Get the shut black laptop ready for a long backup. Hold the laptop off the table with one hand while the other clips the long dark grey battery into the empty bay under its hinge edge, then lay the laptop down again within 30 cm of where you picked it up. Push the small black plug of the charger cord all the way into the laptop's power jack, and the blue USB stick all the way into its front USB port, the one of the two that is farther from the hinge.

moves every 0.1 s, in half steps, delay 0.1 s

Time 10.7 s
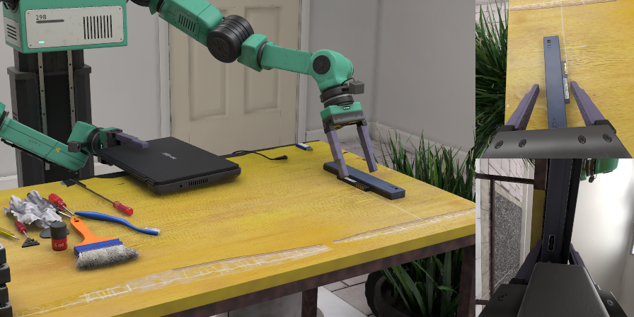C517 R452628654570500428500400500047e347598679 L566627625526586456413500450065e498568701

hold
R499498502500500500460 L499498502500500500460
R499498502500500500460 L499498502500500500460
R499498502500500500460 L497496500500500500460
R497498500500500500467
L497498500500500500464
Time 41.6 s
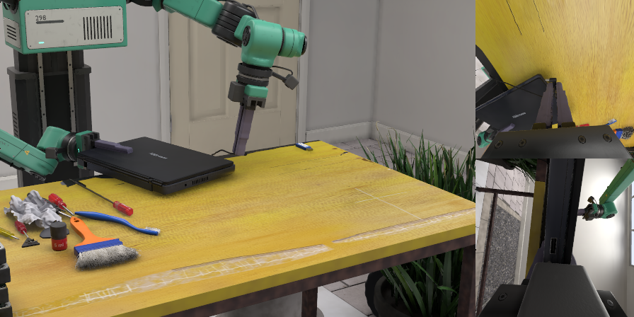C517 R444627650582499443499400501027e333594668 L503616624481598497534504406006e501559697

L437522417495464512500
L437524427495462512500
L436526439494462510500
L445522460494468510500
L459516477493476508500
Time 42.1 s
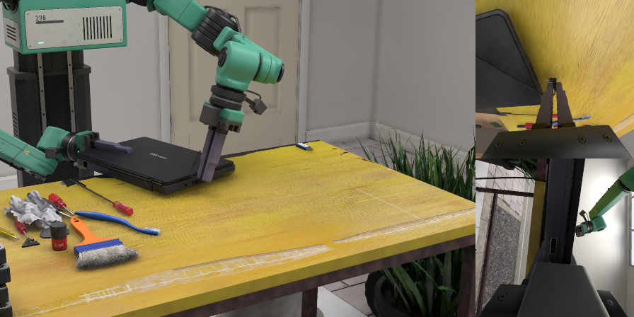C517 R444627650582499443499400501027e333594668 L484624602472595485566507425006e490562683

L477508490496488505500
L490502499499496502500
hold
hold
hold
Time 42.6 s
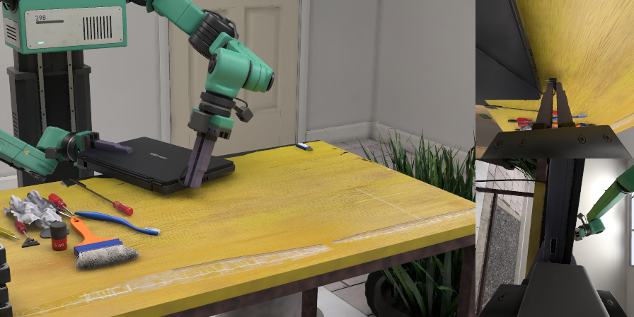C517 R444627650582499443499400501027e333594667 L480626600471594481571508431006e488565683

hold
L500498503
L502498504
hold
hold
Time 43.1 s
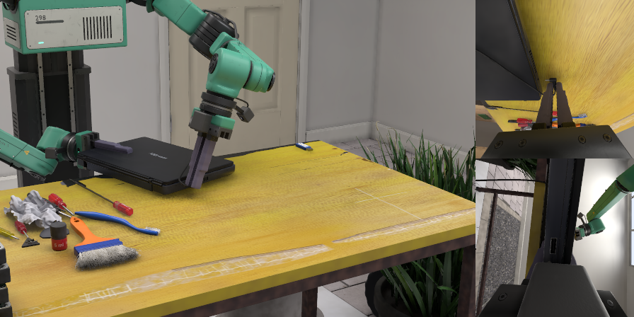C517 R444627650582499443499400501027e333594667 L481626600471594481571508430006e489565683

hold
hold
L499498502
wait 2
L497498503
L491500508
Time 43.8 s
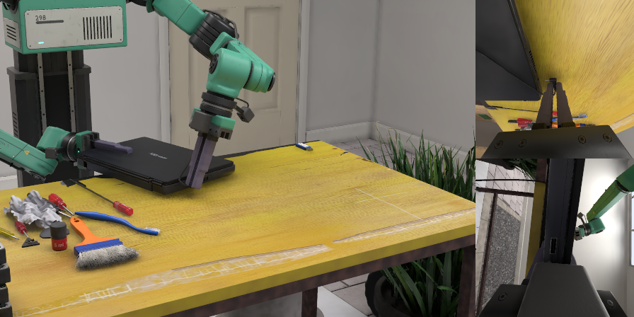C517 R444627650582499443499400501027e333594667 L481626600471594481571508430006e489565683

L485502514498502499500
L484502515
L488500514
L488498511
L489498509
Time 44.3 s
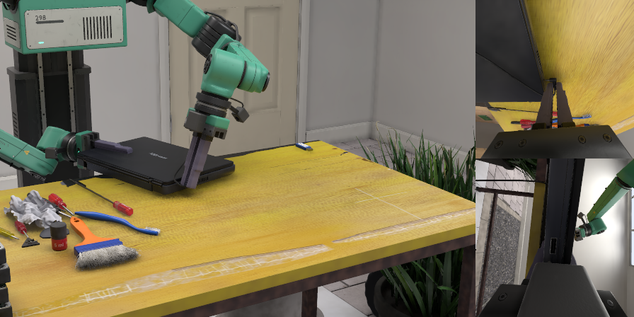C517 R444627650582499443499400501027e333594667 L478627603472594480571507430006e490567686

L491498511
L490498512
hold
hold
L496500505
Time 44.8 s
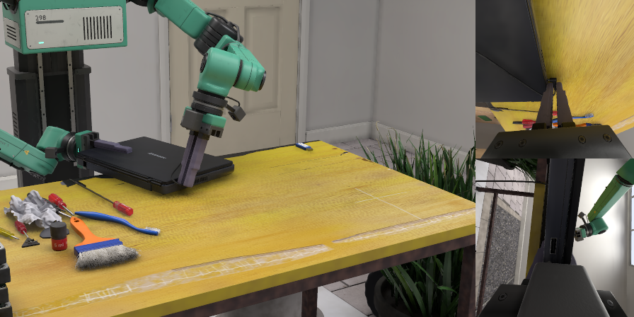C517 R444627650582499443499400501027e333594668 L477626604472594480571506430006e491568688

L499500502
hold
hold
hold
L499500502500500500507
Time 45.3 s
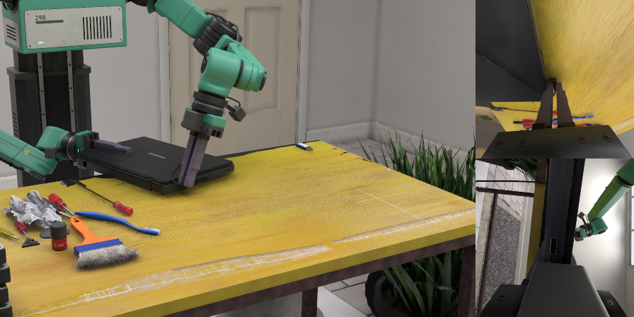C517 R444627650582499443499400501027e333594668 L477626604472594480571507430006e491567688

hold
hold
hold
L496494505
L499486504
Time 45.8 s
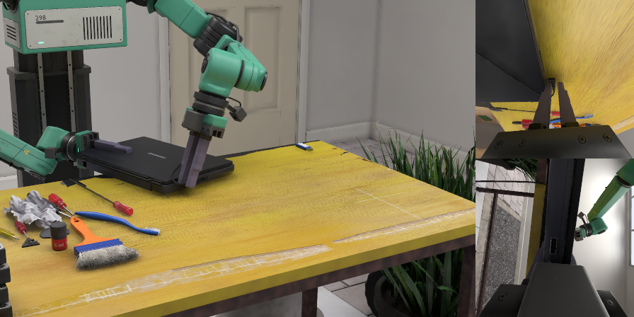C517 R444627650582499443499400501027e333594668 L477626604472594480571506430012e491567688

L507480504
L514476502502502501500
L521484497505504504500
L526498491505506507500
L526510488505506507500
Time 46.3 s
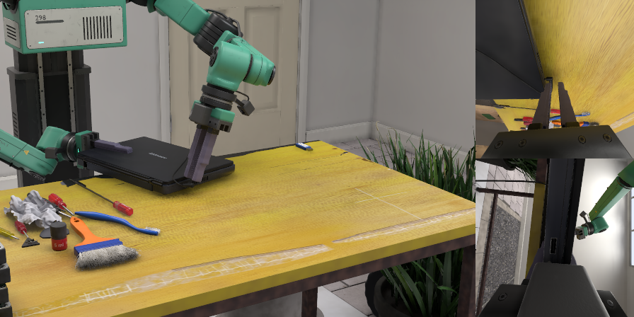C517 R444627650582499443499400501027e333594667 L481623603469594483569509428013e491565686

L519516490505504504500
L505520494
L496520499500502500500
L493516499
hold
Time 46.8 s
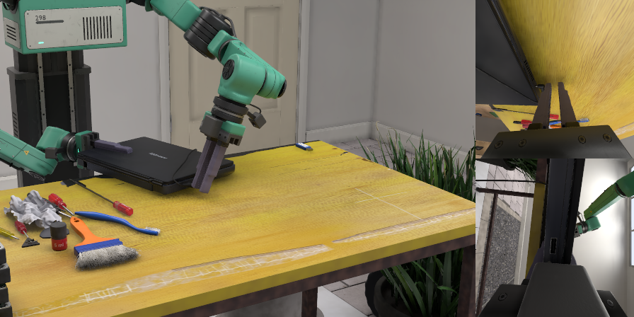C517 R444627650582499443499400501027e333594667 L484628601466593486566514426013e486562679

hold
hold
hold
L493502508501498498500
L488504514
L488502514
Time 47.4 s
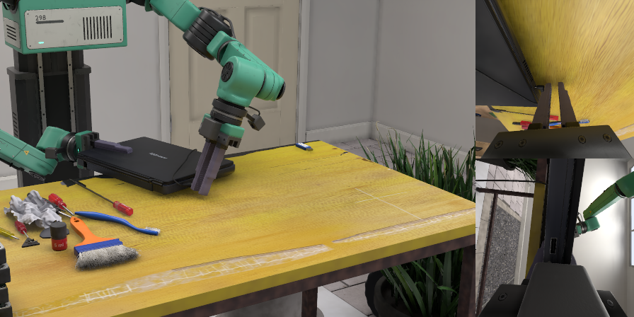C517 R444627650582499443499400501027e333594667 L483629601466593486567513427013e486563679

L488500514
L484498515
L484500515
L483500517
L481502518
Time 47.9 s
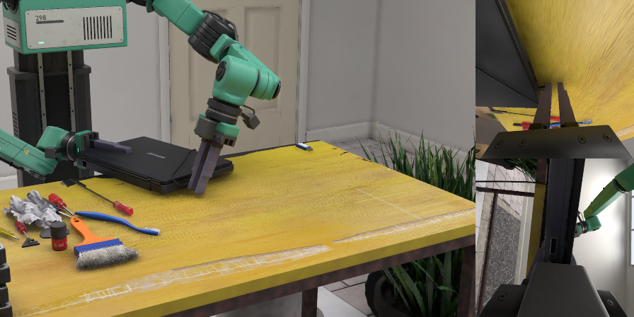C517 R443627650582499443499400501027e333594668 L482629603468593485568512427011e488565683

L480502520
L480502520
hold
L485502514
hold
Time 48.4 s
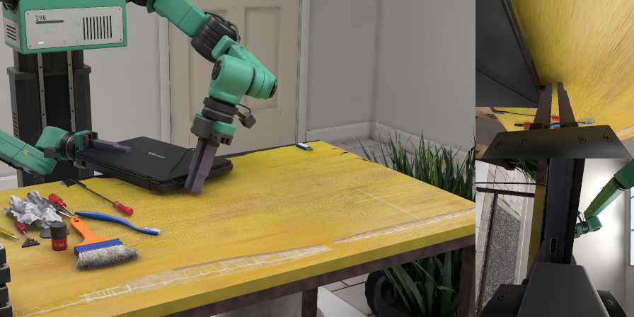C517 R443627651582498443499400501027e333593668 L480629604468593484568511428010e490567685

hold
hold
L499498502
L512496489503502503500
L521492479500500500500
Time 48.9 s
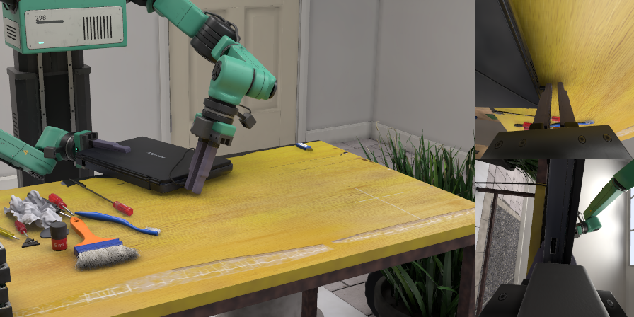C517 R443627651582498443499400501027e333593668 L480630604468593485568512427012e489566684

L528484477498500499500
L531464492498502499500
L535446515497508497500
L550452543493524496500
L566470568491542495500
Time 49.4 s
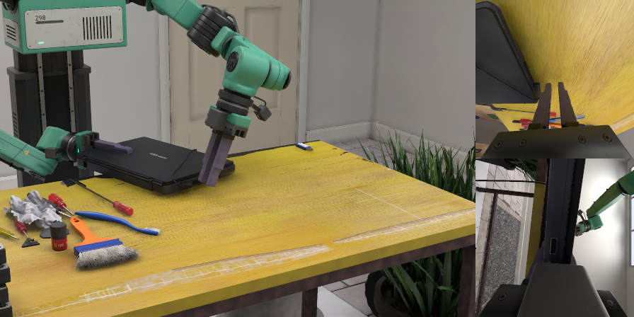C517 R444627650582499443499400501027e333594667 L487624601468593485567511426013e489561680

L571482583490554494500
L567484587491558492500
L563488592491562492500
L561492595491564492500
L558492598494564492500
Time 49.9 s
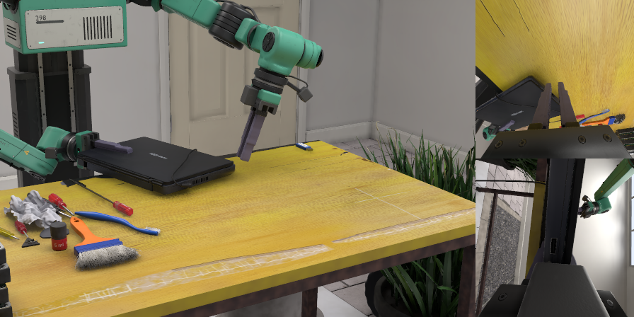C517 R444627650582499443499400501027e333594667 L507617623468594491524499403013e500559695

L554492600497562492500
L550496601499562492500
L548498603501564493500
L547498604502564494500
L547498604504564495500
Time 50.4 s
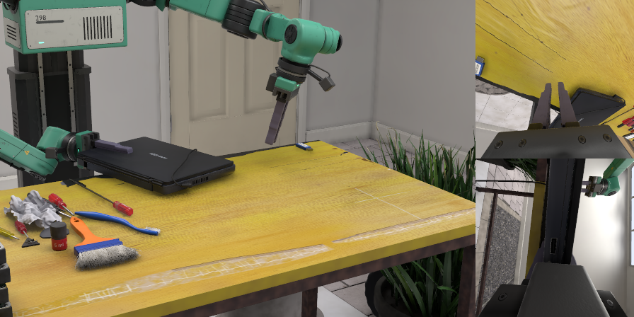C517 R444627650582499443499400501027e333594667 L520617647474596503471495404013e506556712

L548500603503566497500
L550502599503564497500
L552500590503554497500
L549500577501542498500
L541500559501524498500
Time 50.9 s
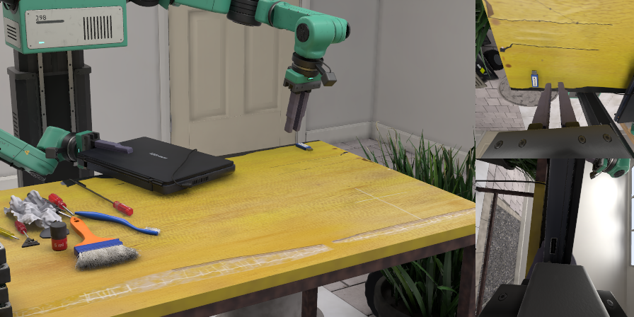C517 R444627650582499443499400501027e333594667 L534617675484597518422499437013e508551727

L530498539501510498500
L514498520
hold
hold
hold
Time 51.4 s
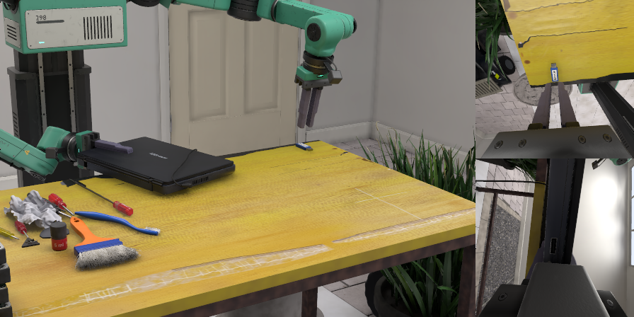C517 R444627650582499443499400501027e333594667 L542617686488597521413500450013e508549731

hold
hold
L496496499
hold
hold
hold
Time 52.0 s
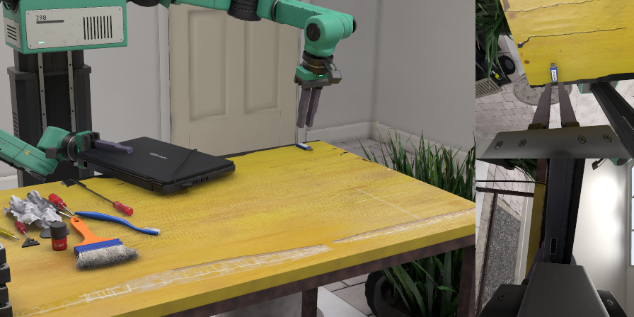C517 R444627650582499443499400501027e333594667 L542617686488597521413500450013e508549731

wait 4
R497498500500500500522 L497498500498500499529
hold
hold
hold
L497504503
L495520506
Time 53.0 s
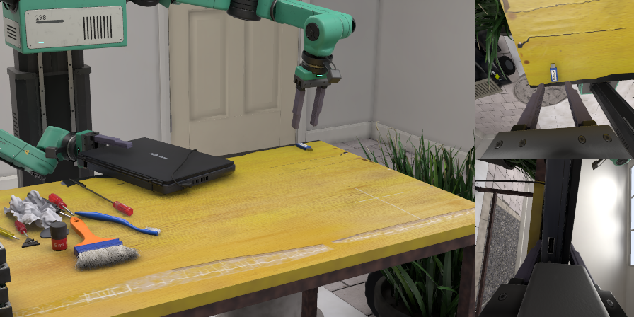C517 R444627650582499443499400501049e333594667 L542617686488597521413500450042e508549731

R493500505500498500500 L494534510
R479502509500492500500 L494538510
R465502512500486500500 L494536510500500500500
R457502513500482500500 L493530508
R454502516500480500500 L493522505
